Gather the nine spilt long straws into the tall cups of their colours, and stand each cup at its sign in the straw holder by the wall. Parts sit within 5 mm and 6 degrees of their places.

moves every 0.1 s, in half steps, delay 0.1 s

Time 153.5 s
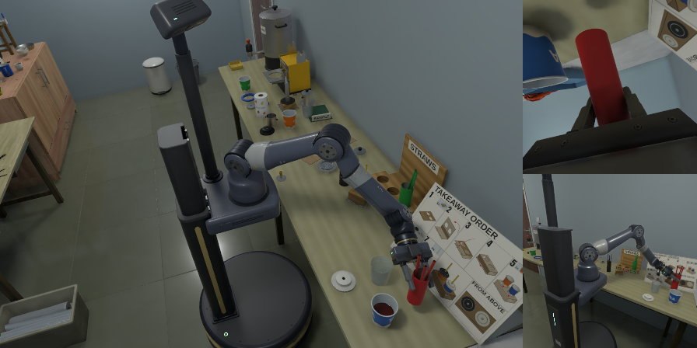C539 R598750412510537408599500511046e540666491

R501474572501496501500
R499470579501496501500
R502466588501496501500
R503464595500496500500
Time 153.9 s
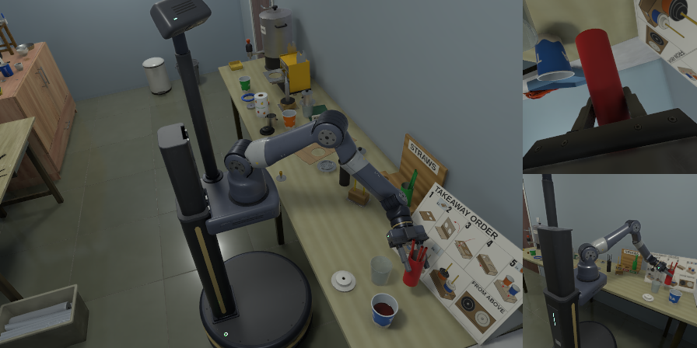C539 R599744428513538408599500514046e539657501

R502464599500496500500
R499466596500496500500
R502464596500494500500
R502464596500494500500
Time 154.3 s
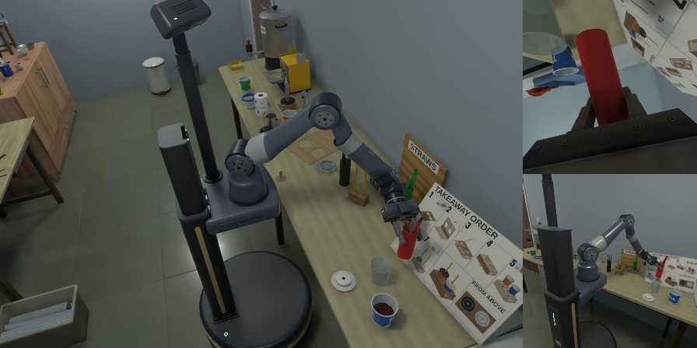C539 R599737450517538409598500518046e536649514

R500466598500494500500
R502468596500494500500
R502468596500494500500
R500466600500494500500
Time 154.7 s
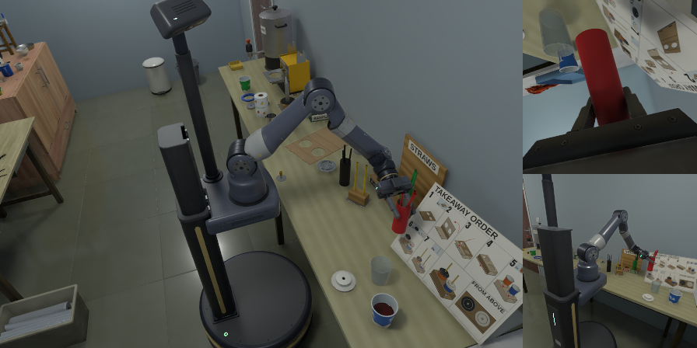C539 R600729472521538410597500523046e532643526

R500470600500494500500
R502476599500494500500
R500482600500494500500
R499492599500492500500
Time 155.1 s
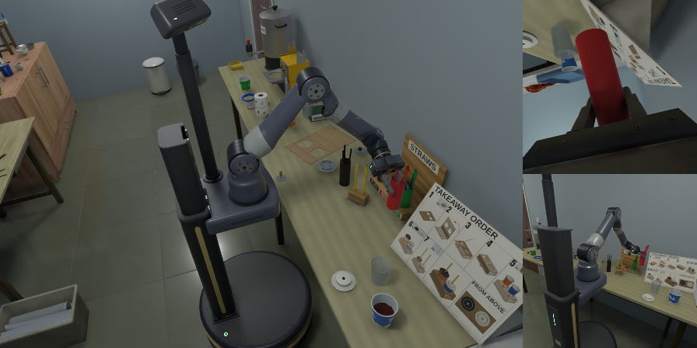C539 R600724495525538411596500528046e528640538

R499506599500492500500
R502520599500492500500
R509534598500492500500
R516546588500492500500
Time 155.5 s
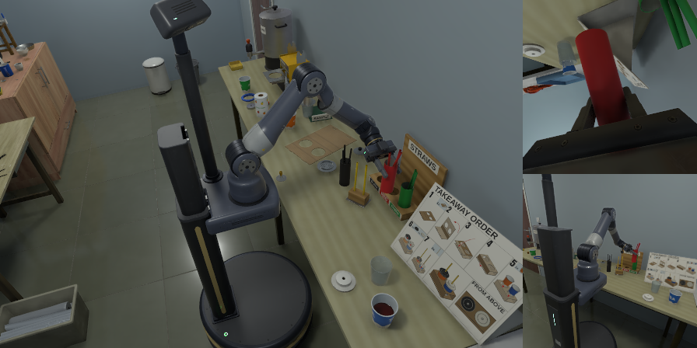C539 R601726517531538413594500533046e529644550

R527558577500492500500
R539564568499490499500
R545562554500492497500
R545560543501492499500
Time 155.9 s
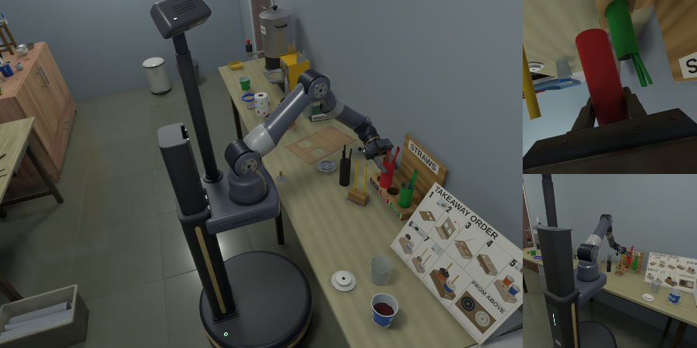C539 R608739534536537414592500539046e535659560

R541552533501492499500
R535542524
R525528514501496499500
R515516507
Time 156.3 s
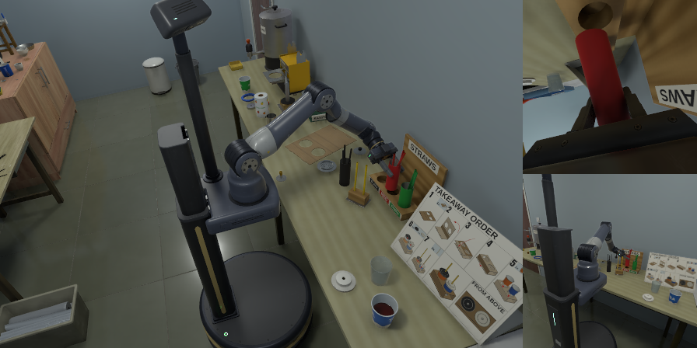C539 R616750542540537416591499542046e539671563

R504506501
hold
R499498499
hold
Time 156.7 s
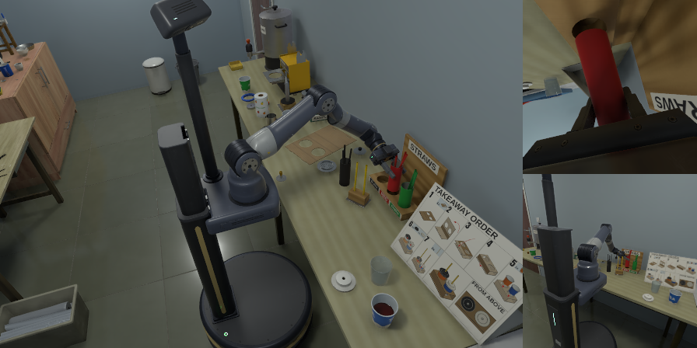C539 R618752542541538417590499543046e540672563

R499500499
R499510496
R500518494
R500524494499500499500
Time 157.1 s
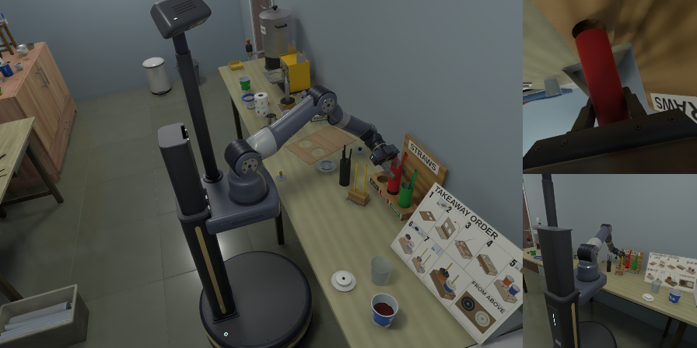C539 R618753542541538417590499543046e540673564

R499526499
R499530499
R499530499
R497524497
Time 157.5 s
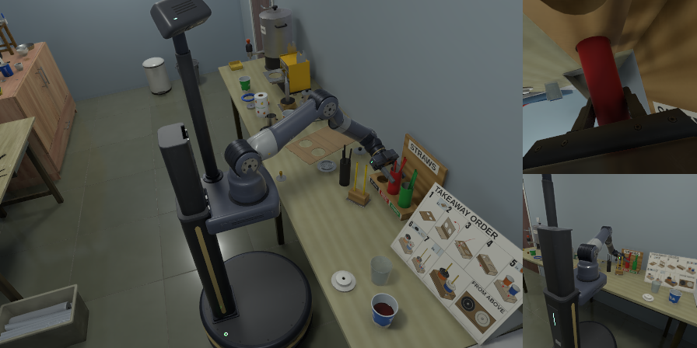C539 R618760542541537416590499543046e542679564

R499516499
hold
hold
hold
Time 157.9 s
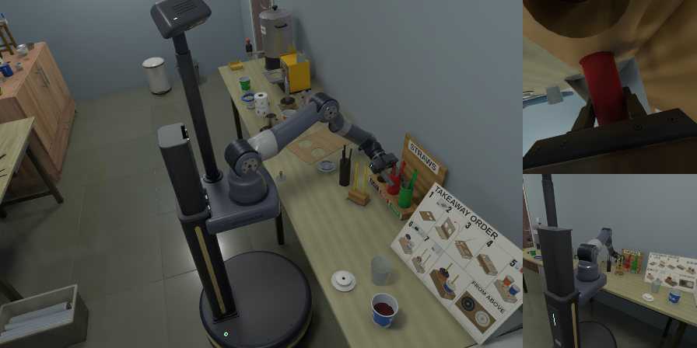C539 R618763542541537416590499543046e542681565

hold
hold
R499498496
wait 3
R499498499500500500515
hold
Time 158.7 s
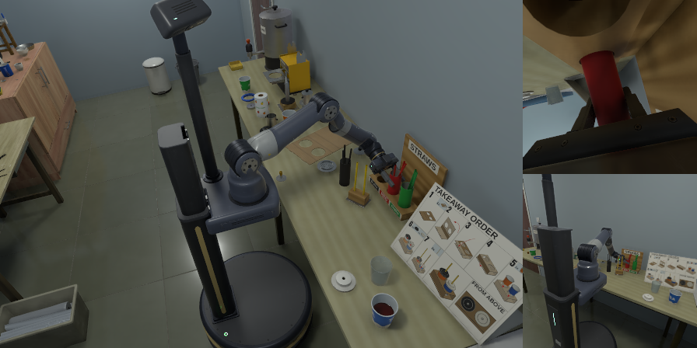C539 R618763542541537416590499543046e542680564

hold
hold
R494494508
R487488524
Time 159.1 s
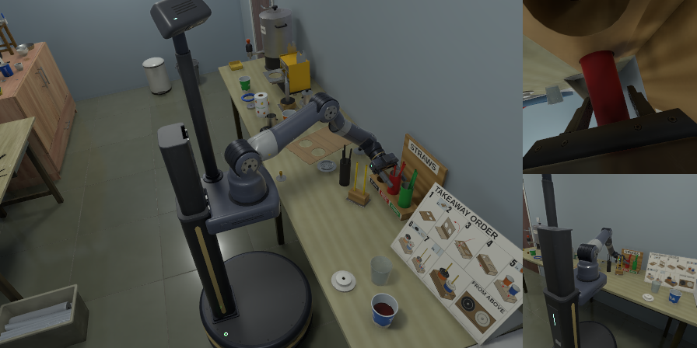C539 R618763542541537416590499543061e542680565

R477480542
R468474556
R460474573500500500511
R455482580
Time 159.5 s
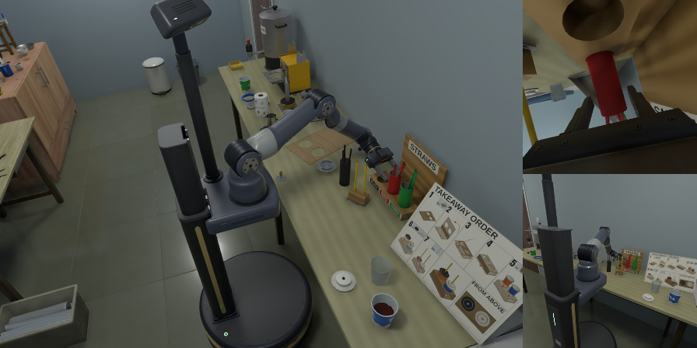C539 R612758553541537417590499544062e537677572

R451490587501500499500
R448498587
R445502584
R444502583503500500500
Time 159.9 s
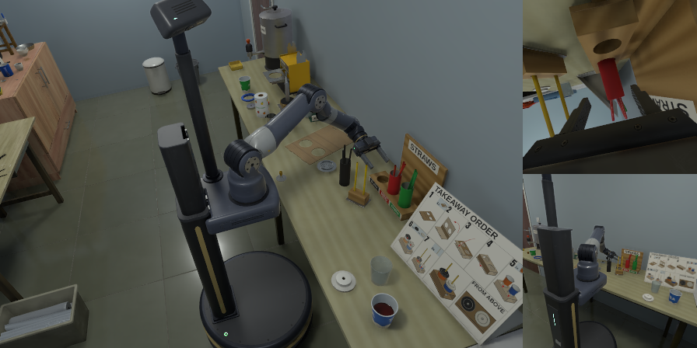C539 R602757572541537417590498544072e529678582

R440502581
R435504577
R426504561500502500500
R412504539
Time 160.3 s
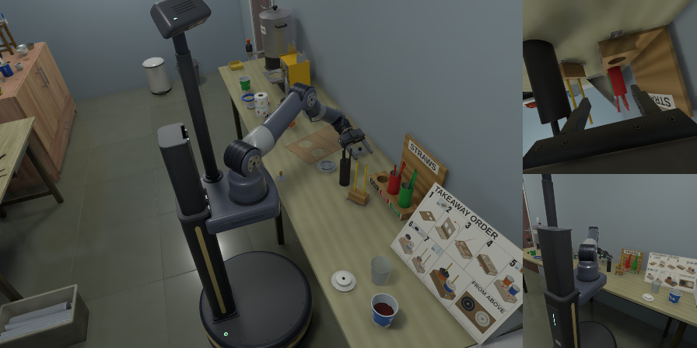C539 R588758590541538417590498544072e520680592

R409502510
R417500481
R431498461499500501500
R451496458
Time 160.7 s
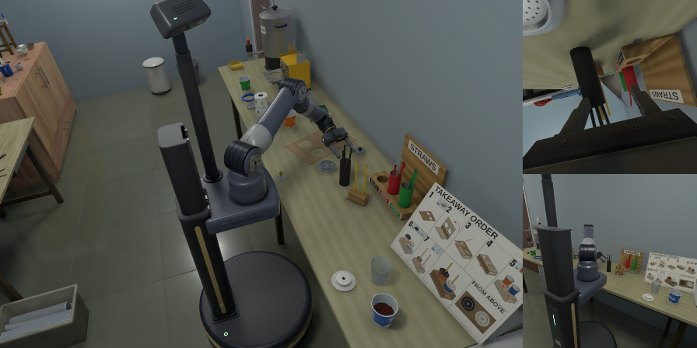C539 R569759591541538417590498544072e513672594

R472498471
hold
R496500496
hold
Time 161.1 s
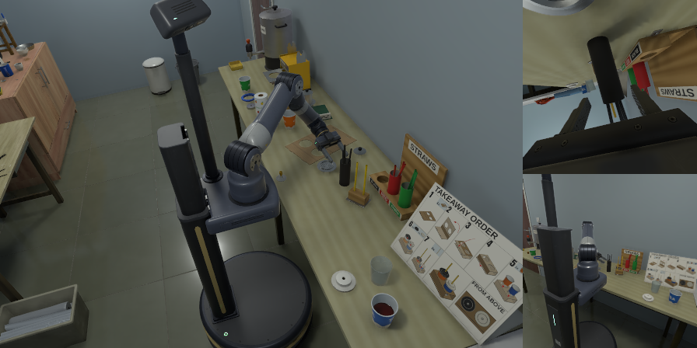C539 R564759586541538417590498544072e512669594

hold
R500498497
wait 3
R512508478
R522518456
R526524441
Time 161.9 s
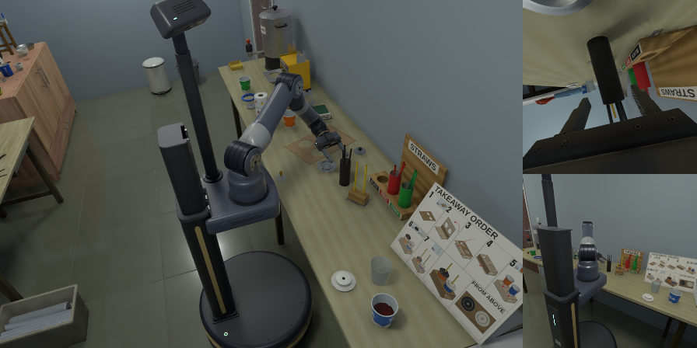C539 R566760583541538417590499544072e514669592

R526524441499500499478
R520518455
R513512470
R506504486
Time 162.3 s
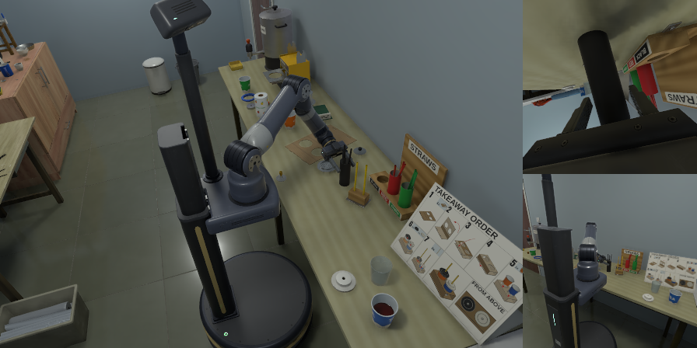C539 R571765572541537417590498543058e519671589

R500500494
hold
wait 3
R499498499501500501497
R499498499501500501496
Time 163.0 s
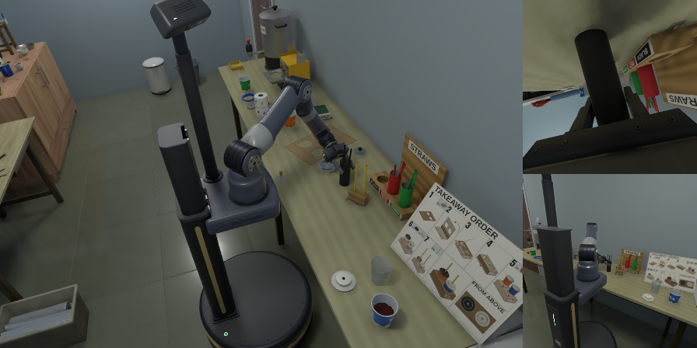C539 R571766571541537417590498544049e520671589

hold
hold
R500490497
R500478497
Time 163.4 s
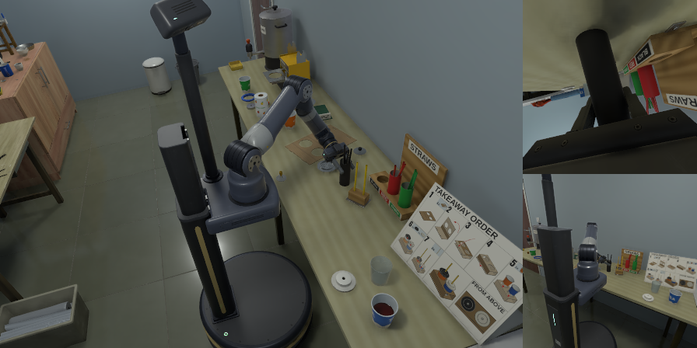C539 R571765572541538417590499544047e520670588

R500462497
R499448499
R499448499
R499458499
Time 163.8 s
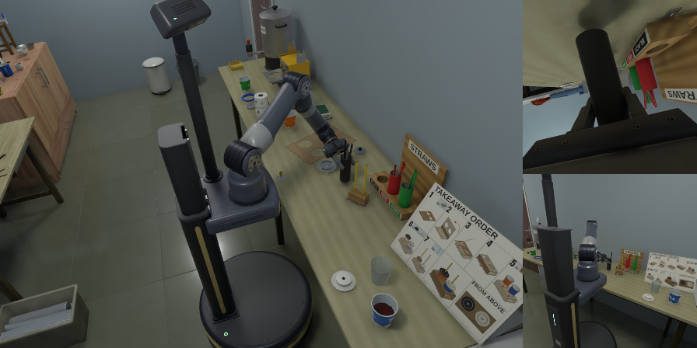C539 R572757572541538417590499544047e517663586

R499472496
R500486497499500499500
hold
R499498499
